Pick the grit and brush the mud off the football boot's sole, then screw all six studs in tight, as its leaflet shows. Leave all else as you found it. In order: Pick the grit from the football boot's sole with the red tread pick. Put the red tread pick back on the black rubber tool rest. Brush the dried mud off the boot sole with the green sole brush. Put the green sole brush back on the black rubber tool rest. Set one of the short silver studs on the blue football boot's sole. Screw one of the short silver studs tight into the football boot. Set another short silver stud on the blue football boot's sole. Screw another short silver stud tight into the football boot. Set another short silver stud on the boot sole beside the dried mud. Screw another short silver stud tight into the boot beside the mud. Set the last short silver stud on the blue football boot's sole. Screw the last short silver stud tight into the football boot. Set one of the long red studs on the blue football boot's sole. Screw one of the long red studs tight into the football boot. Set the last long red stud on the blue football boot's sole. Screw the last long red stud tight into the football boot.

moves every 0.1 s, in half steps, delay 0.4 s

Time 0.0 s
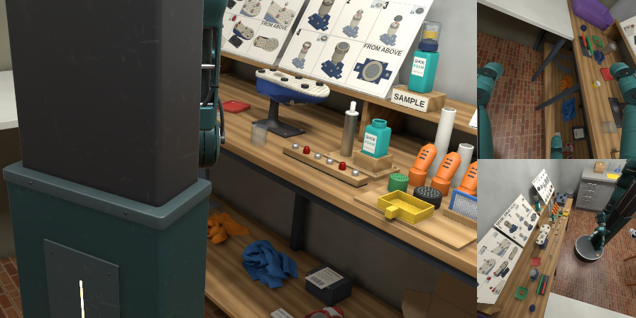C522 R452571543481556581596493527148t500416653i573542653m427542653e490571445

hold
R508496506505500494500t500506500i495497500m505497500
R520488516513498484500t500512500i490494500m510494500
R541476533525494469500t500511500i490494500m510494500
R561464549536490452500t500509500i491495500m509495500
R576458556543488437500t500506500i491495500m509495500
R584454555543486427500t500505500i491495500m509495500
R588456550538482420500t500505500i491495500m509495500
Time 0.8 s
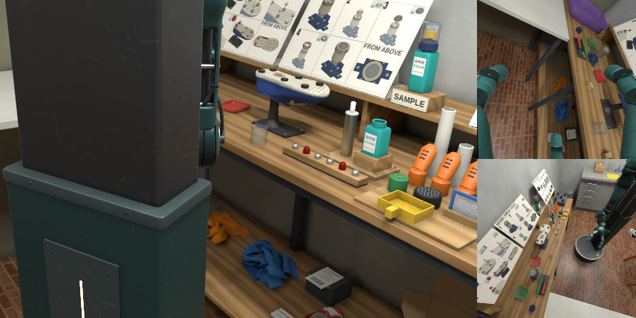C522 R455569545484552584595484528133t500425653i565537653m435537653e490571445

R592458545532480415500t500507500i491495500m509495500
R595468538523478411500t500508500i490494500m510494500
R597480532513478408500t500508500i490494500m510494500
R599498523501476409500t500508500i490494500m510494500
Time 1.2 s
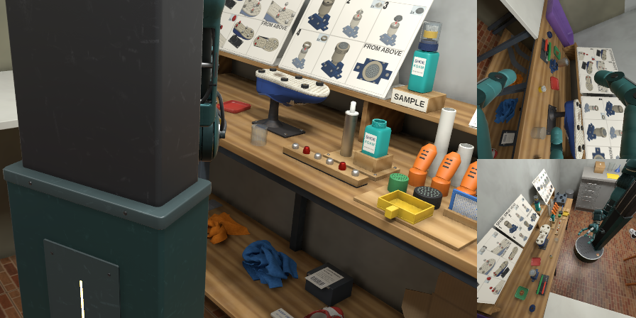C522 R474559558495527596567430524108t500434653i553530653m447530653e491570453

R603512516489474412500t500508500i490494500m510494500
R605526507478474418500t500508500i489494500m511494500
R604538499472474426500t500510500i489494500m511494500
R601546489464476436500t500512500i489493500m511493500
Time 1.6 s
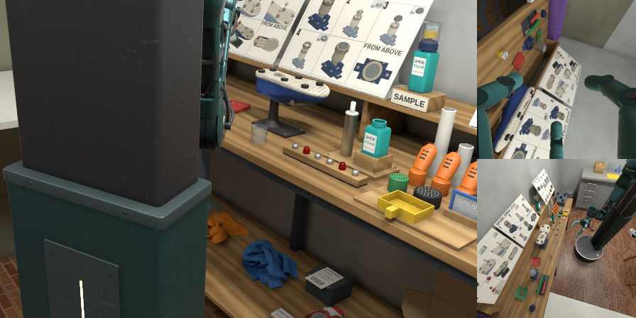C522 R494554564492521598506402521083t500444653i541524653m459524653e494568462

R597550478458478443500t500512500i489494500m511494500
R593552470456478452500t500513499i494497499m505497499
R590552464454478458500t500513499i495497499m505497499
R586550456452478464500t500507499i498499499m502499499
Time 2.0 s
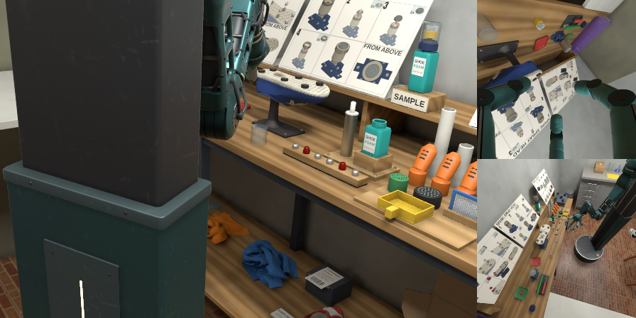C522 R513561564490540591456416532059t500455653i530517653m470517653e498566468

R584548449450480470500t500507498i487492495m514492495
R582546443449480474500t500501500i499500500m501500500
R578544437448480479500t500503501
R573538431446478485500
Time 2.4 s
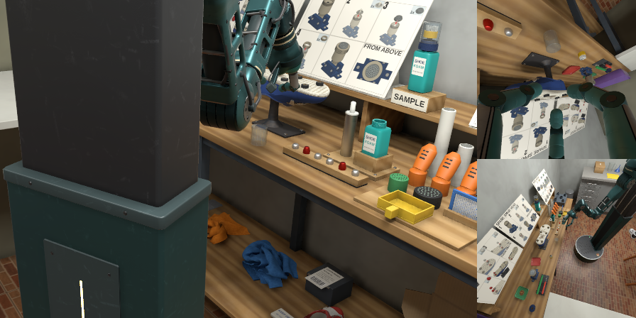C522 R533572557494569572426448544035t500471652i521512652m479512652e504563474

R570532425443478488500t500505498i494496497m506496497
R569526420443480491500t500515493i480489489m520489489
R566522417444480493500t500500501i502501501m498501501
R562516414443480498500
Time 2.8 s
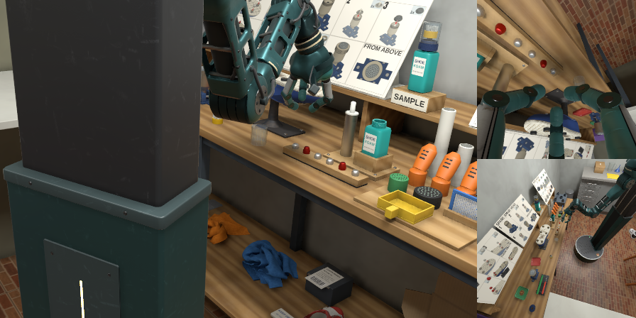C522 R550582544499591542413478545029t500475652i519511652m481511652e509561477

R558508408442480502500
R555498406441480507500
R554490407441480509500
R551484408440482511500
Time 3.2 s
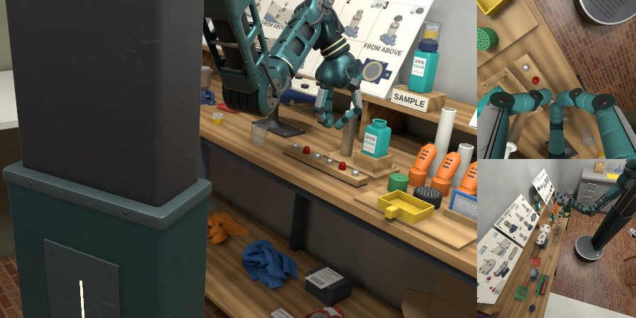C522 R564588525500600502406499535014t500481650i512507649m488507649e515558480

R547478409440482514500
R538476423449484516500
R528478446462490513500
R515486468478494508500
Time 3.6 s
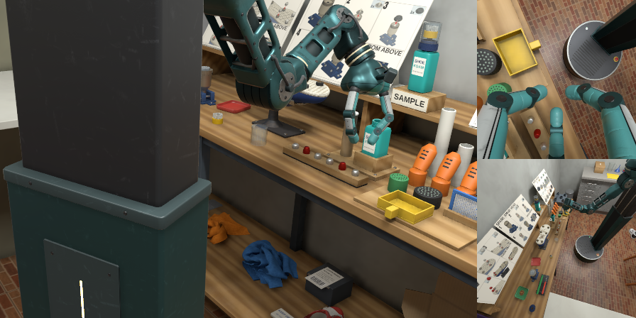C522 R577586502496589455402505518029t500477653i520511652m480511652e523554481

hold
hold
hold
hold
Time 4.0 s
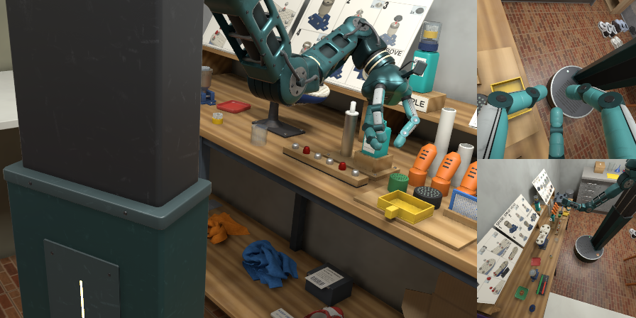C522 R583582489493573432401500510029t500477653i520511652m480511652e526552481

B500500501
B501500506
B503500515
B506500526
B508500536
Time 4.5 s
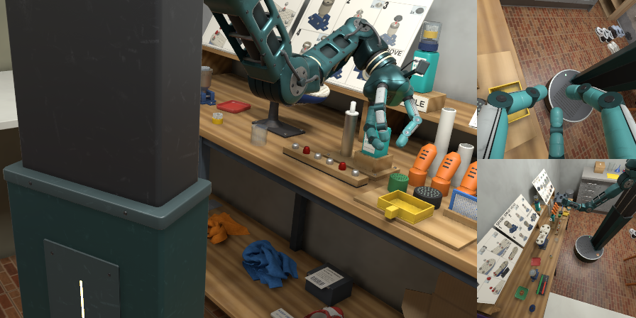C522 R583582488493572431400500509029t500477653i520511652m480511652e527552481

R499500504 B510500545
B512501554
R499500502 B513501561
B514501568
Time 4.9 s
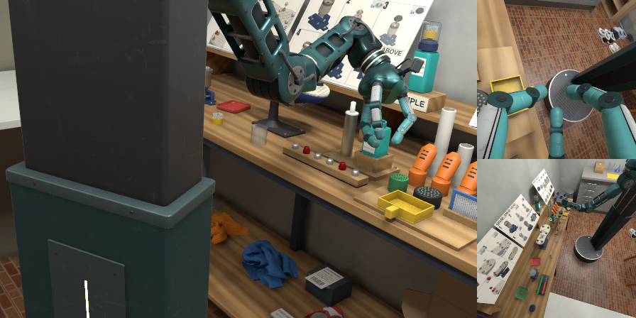C522 R581581493496572431400500505029t500477653i520511652m480511652e525552484

B516501573
R497500500 B517501578
B518501581
R499500502 B518501583
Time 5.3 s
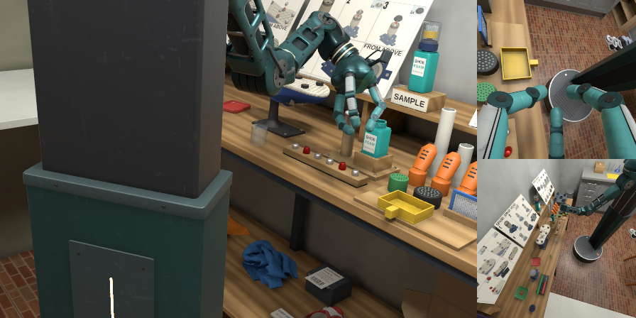C522 R569582515508572431401500488029t500477653i520511652m480511652e514552497

B519502585
B518502584
B517501581
B517501577
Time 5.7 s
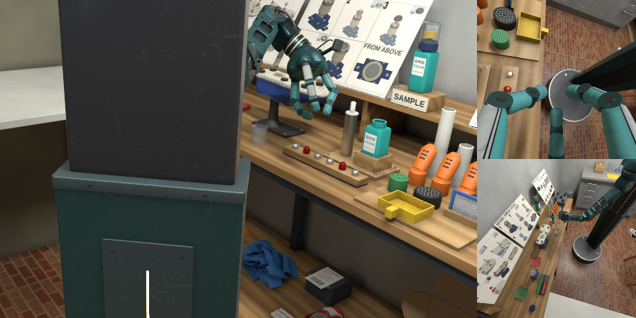C522 R552582536521572434405500469029t500477653i520511652m480511652e503552506

B516501574
B515501568
B513501561
B512501553
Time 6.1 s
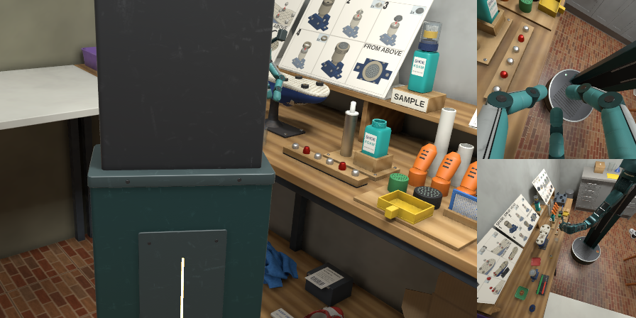C522 R525582557537572441415500447029t500477653i520511652m480511652e484552516

B510501545
B508501535
R503500500 B505500525
B503500514
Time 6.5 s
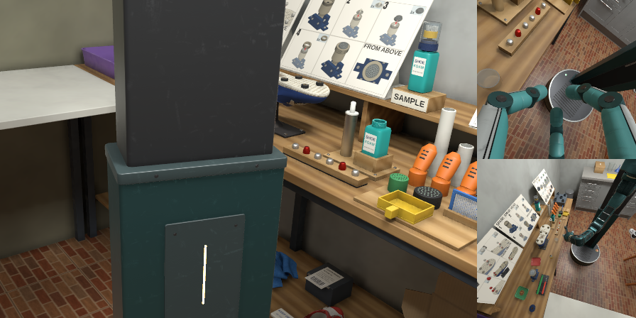C522 R499582568548572450428500431029t500477653i520511652m480511652e468552521

R504500498 B502500506
B506500501
B513500500
B523500499
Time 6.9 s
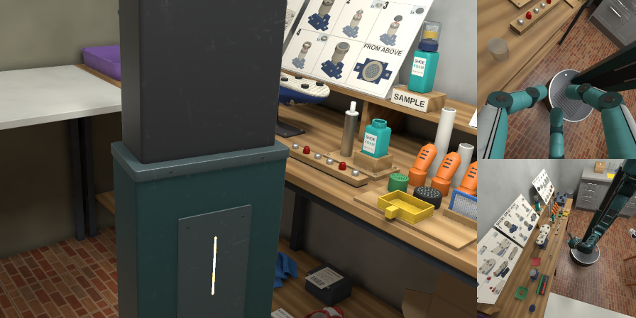C522 R484582572553572455436500423029t500477653i520511652m480511652e459552522

B532500499
B540500499
B547500499
B554500499
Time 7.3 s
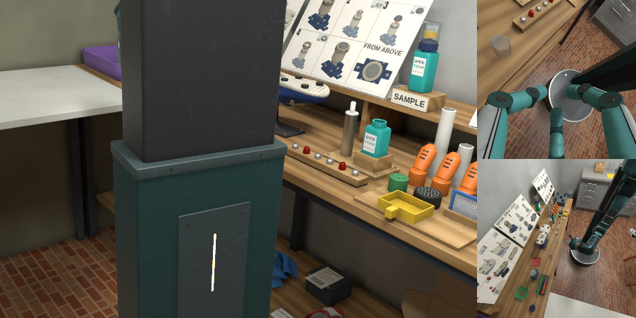C522 R483581574553572456437500423029t500477653i520511652m480511652e457552524

B560500500
B564500500
B568500500
B571500500
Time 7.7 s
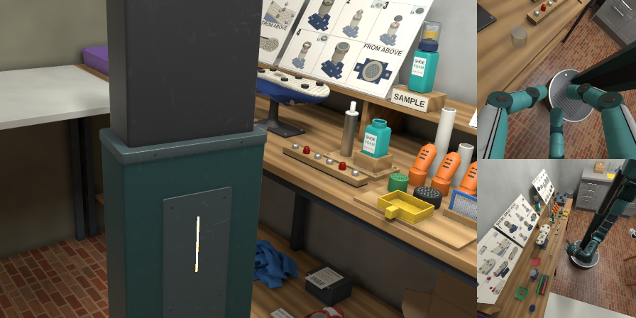C522 R474582588553572456437500423029t500477653i520511652m480511652e449552537

B573500500
B574500500
B573500501
B570500501
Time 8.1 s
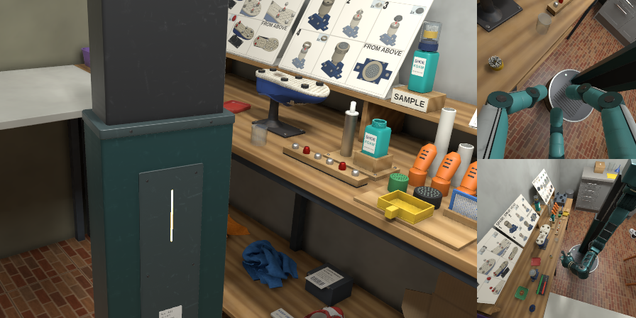C522 R460582615553572456437500423029t500477653i520511652m480511652e432552567

B568500500
B564500500
B559500500
R501498498 B553500500
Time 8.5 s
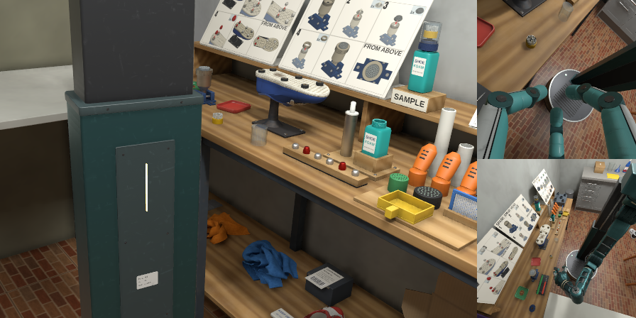C522 R446582638553572456437500423029t500477653i520511652m480511652e421552587

B546500500
B539500500
B531500500
B522500500
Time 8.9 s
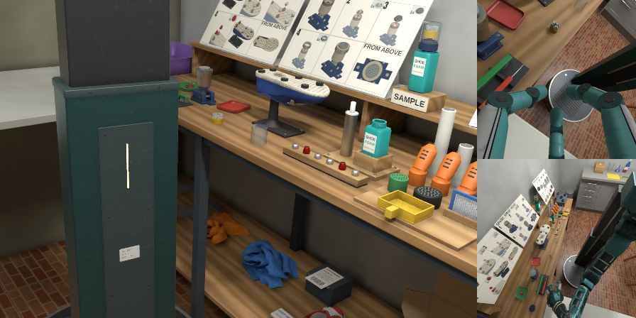C522 R432582662554572456437500423029t500477653i520511652m480511652e407552610

B513500501
hold
hold
hold
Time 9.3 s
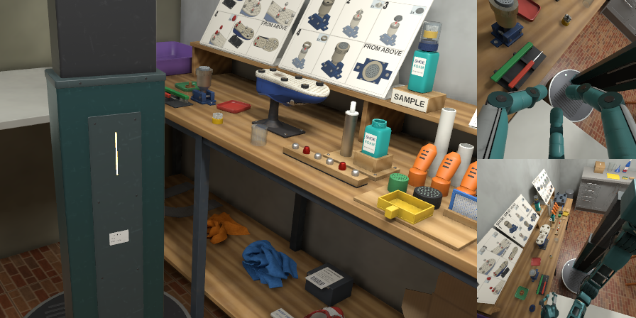C522 R424582677554572456437499423029t500477653i520511652m480511652e399552625

hold
hold
Rt500496499i497499500m503498500
Rt500490500i491495501m509495501
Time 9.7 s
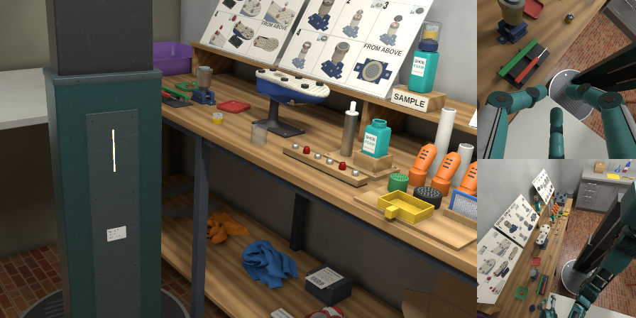C522 R422582679554572456437500423029t500477653i520511652m480511652e397552628

Ri491495501m509495501
Ri492495500m508495500
hold
hold
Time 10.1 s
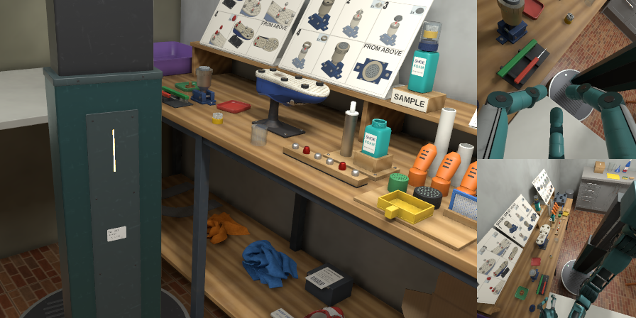C522 R422582679554572456437500422029t500476653i519511652m481511652e397552628

hold
hold
hold
R511508499501502498500
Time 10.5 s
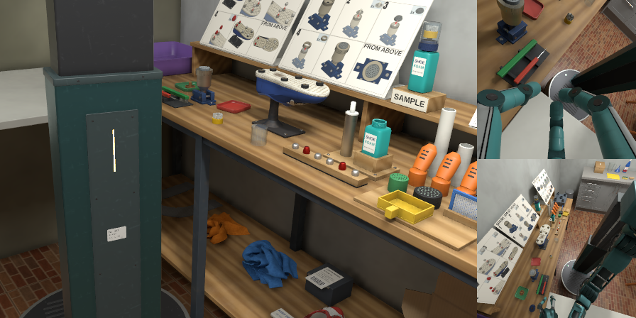C522 R422582679554572456437500422020t500467653i509505653m491505653e397552628

R525518497504506498500
R546534493505510497500
R563546492507514498500
R570556492508516496500
R568560495508514496500
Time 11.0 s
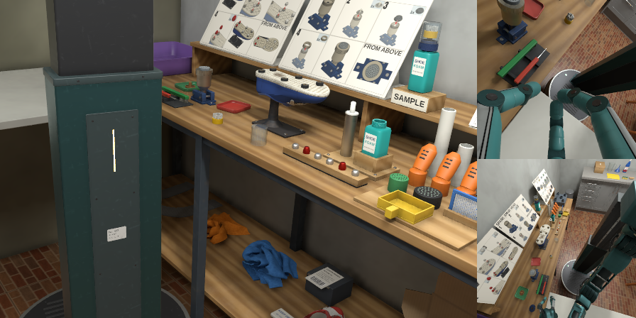C522 R423582679554572456437500423019t500467653i509505653m491505653e397552628

R555562498508512496500
R542562503508510496500
R527548504505508497500
R516532503
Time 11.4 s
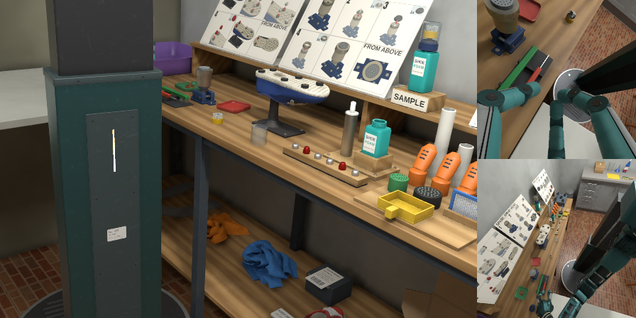C522 R437593677551573454429506430019t500467653i509505653m491505653e405554626

R506514502503502500500
hold
R500500500
R500500500
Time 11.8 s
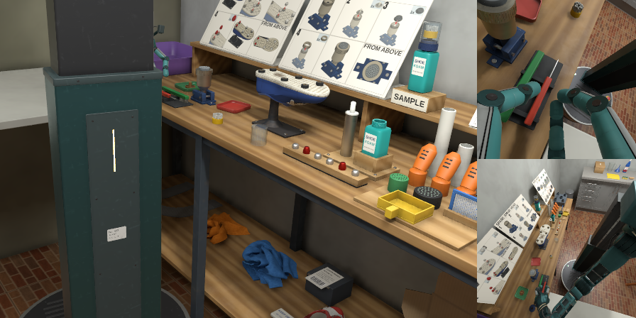C522 R444603677549574453424510435019t500467653i509505653m491505653e407554628

hold
hold
R501506498
R504516495502500501500
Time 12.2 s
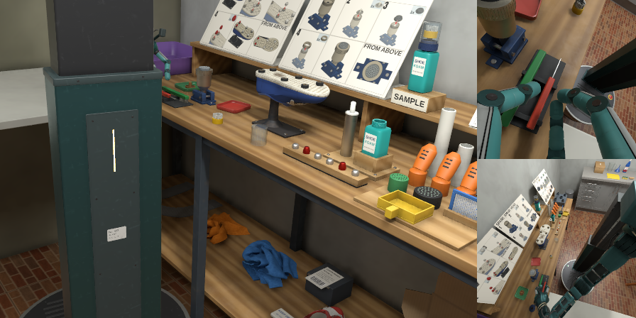C522 R445605678549574454424510436019t500467653i509505653m491505653e407553628

R509530492503500503500
R512540489505500504500
R509540489
R505534494
R503524497
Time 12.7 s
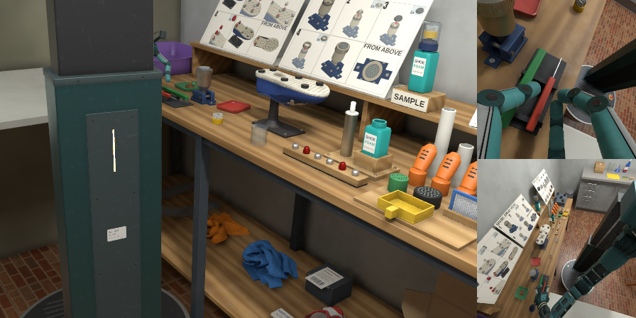C522 R446607677548575454424511436019t500467653i509505653m491505653e408553628

R501520498
R501514498
R500508500
hold
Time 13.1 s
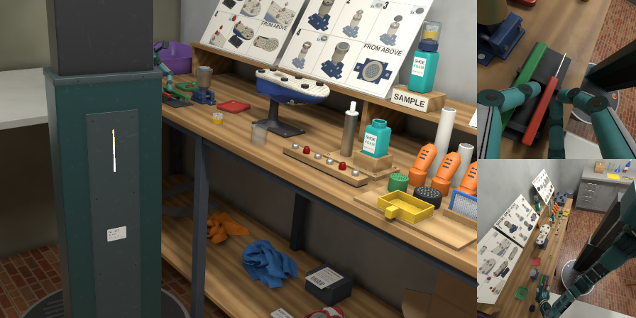C522 R447615676547576455423510436019t500467653i509505653m491505653e409554627

hold
hold
R500500500t500514502i488493491m512493491
Rt500522496
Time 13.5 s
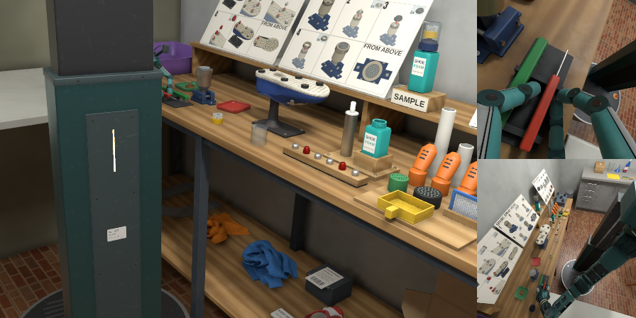C522 R447618675547576455423510437019t500467653i509505653m491505653e409554628

Rt500524493i489494491m511494491
Rt500527488i489494491m511494491
Rt500527487i488493490m512493490
Rt500527487i487492490m516491488
Ri483490487m517490487
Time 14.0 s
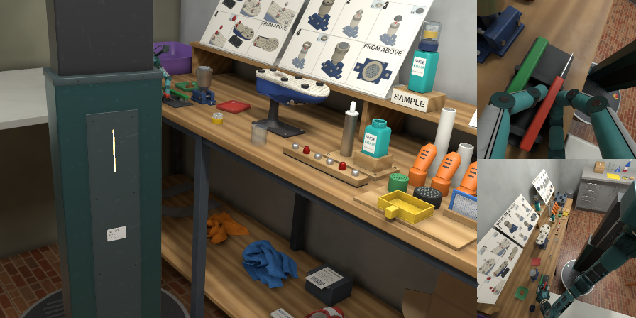C522 R447618675547576456424511436007t500478654i506503650m494503650e409554628

hold
hold
R500494500
R501484498502500501500m516491488
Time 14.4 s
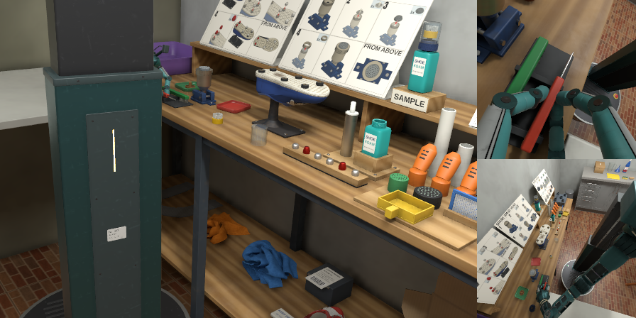C522 R447618675547576456423511436006t500480654i507504649m494503649e409554628

R504466495509502502500
R509450489514506501500
R527432476519512502500
R548422462517518504500
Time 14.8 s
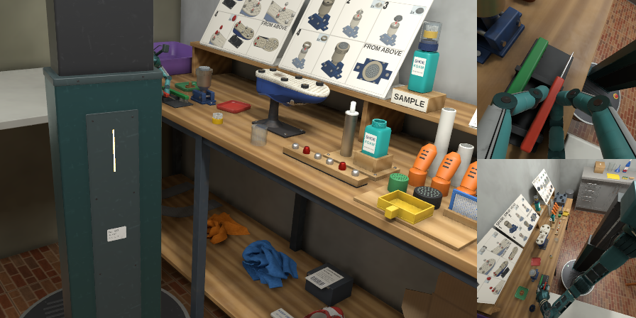C522 R447617676547576456424511436006t500480654i506504649m495503649e409554627

R566424450515520504500
R574432446510520503500
R577438446507520501500
R578438447506520499500
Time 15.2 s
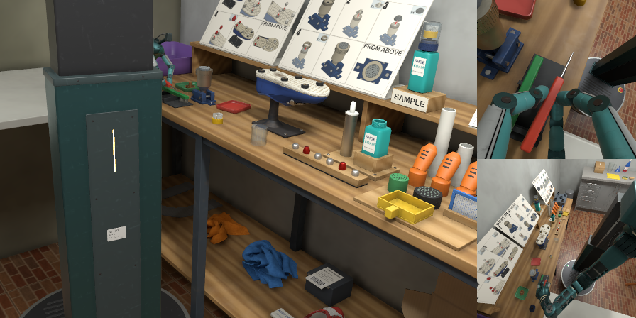C522 R451606672543582462420516443006t500480654i506504649m494503649e411559620

R577440446504520498500
R578442444504520498500
R581444444504520498500
R584448447503518500500
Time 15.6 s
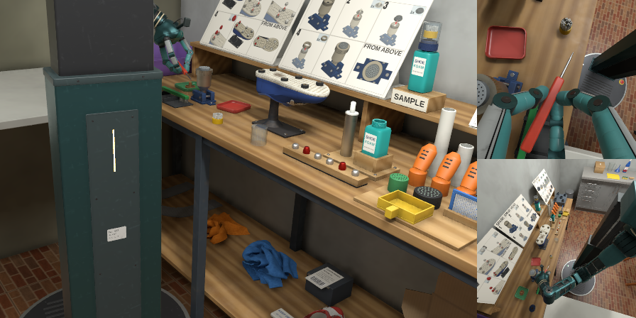C522 R466591661536586463412518456006t500480654i506504649m494503649e417563613

R587454446500518500500
R589460446498520499500
R589468446497520500500
R592474446496518502500
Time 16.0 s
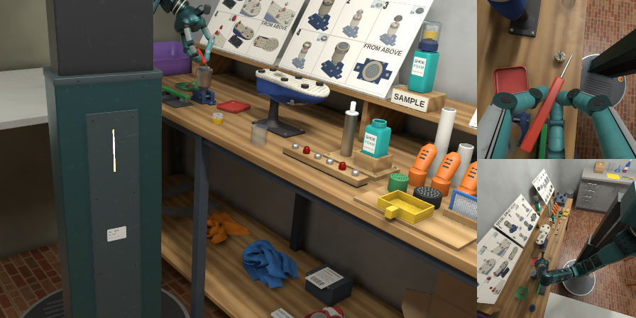C522 R482580650531587462407520470006t500480654i506504649m494503649e424562612

R597480447495516503500
R598486448495516503500
R600492449493516505500
R598496451491516508500
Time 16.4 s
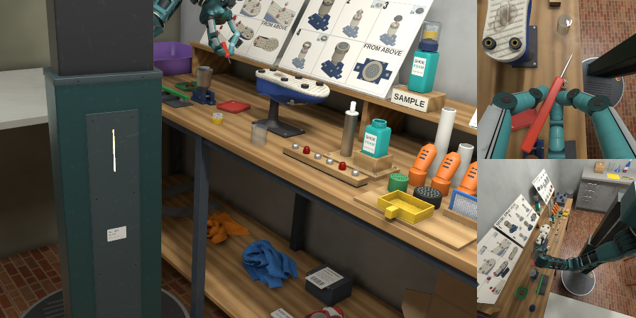C522 R501572638524587457403519483006t500480654i506504649m494503649e435559613

R598496451490516512500
R593496454489514514500
R574498465490510515500
R550500476492506514500
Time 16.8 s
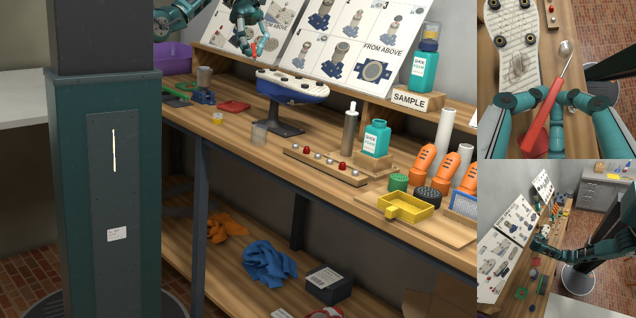C522 R521569627515586450401514494006t500480654i506504649m494503649e450552614

R524500489494502508500
hold
hold
hold
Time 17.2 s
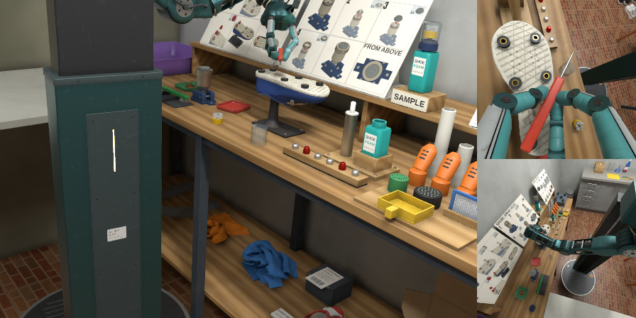C522 R538569618500582443400502503006t500480654i506504649m494503649e466538615

R502498504507498498500
R505498507514498496500
R508498512523498493500
R510498516533498491500
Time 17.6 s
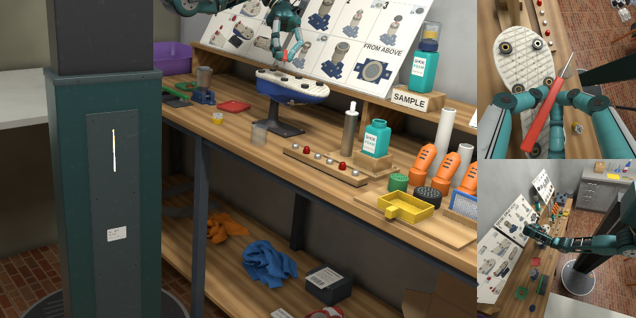C522 R540569617498581441400500504006t500480654i506504649m494503649e470534615

R512496520539498490500
R513498518540498491500
R513506518539498490500
R513514516536498490500
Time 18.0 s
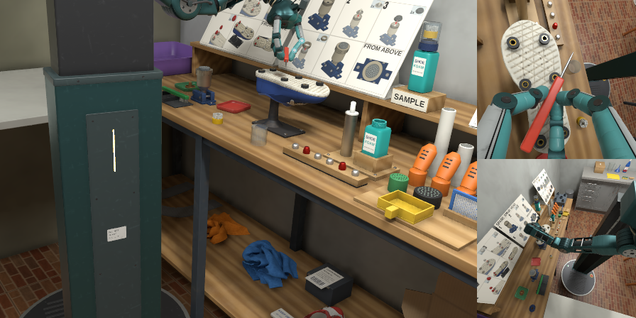C522 R542569619502588452400503502006t500480654i506504649m494503649e469536614

R507522511522498495500
R502524504
R499520502
R501510498
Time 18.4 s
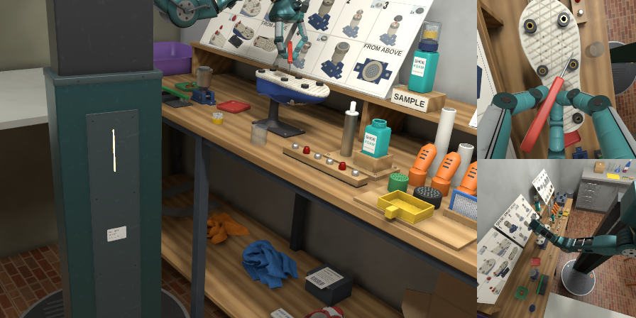C522 R545570624509597478401510503006t500480654i506504649m494503649e469540608

R509506489
R518504478
R523502472
R524500470
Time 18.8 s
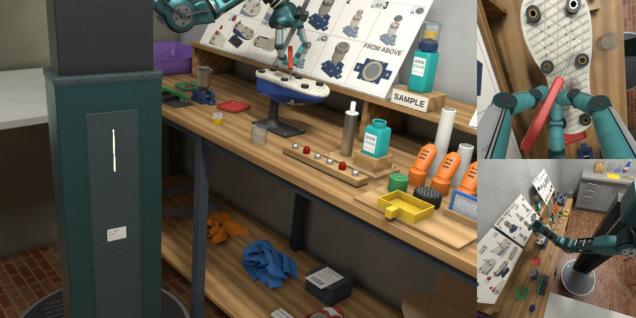C522 R545574625511598484401511503006t500480654i506504649m494503649e467543606

R523500472
R520500475
R505502494
R489502517
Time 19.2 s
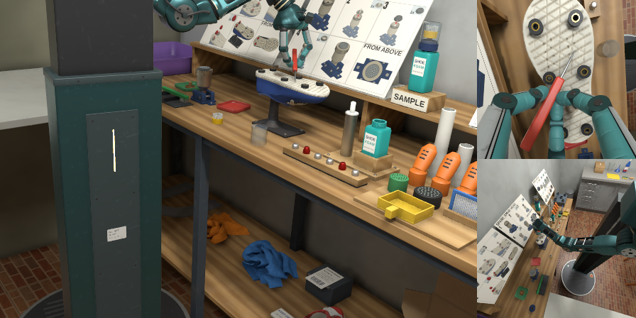C522 R549574620511598484401511503006t500480654i506504649m494503649e469542603

R481500531
R479500532
R479500529
R482502526
